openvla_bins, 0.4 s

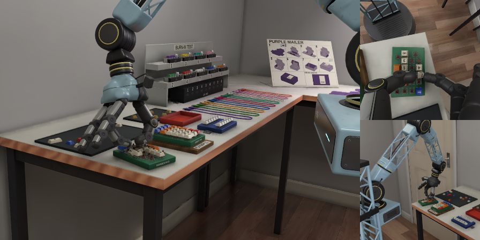R -114 62 988, 17 98 -9, -71 6 -70, 14, tips 0 -20 158, 30 125 157, 0 17 160, -30 125 157. Camera 340, 4 -97 -24

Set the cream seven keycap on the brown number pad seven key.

128 120 126 136 169 142 25 128 128 128 128 128 128 128 128 128 128 128 128
